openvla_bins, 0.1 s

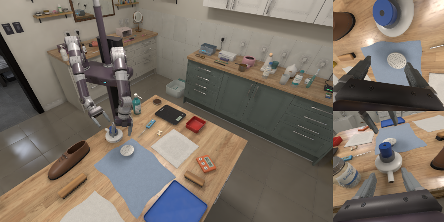R -451 85 1241, 64 76 -10, -65 47 -60, 70. L -289 150 1100, -20 91 36, 87 0 49, 94. Base. Camera 960, 3 -76 -65

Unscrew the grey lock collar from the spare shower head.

128 128 128 128 128 128 190 125 124 128 123 167 142 255 128 128 128
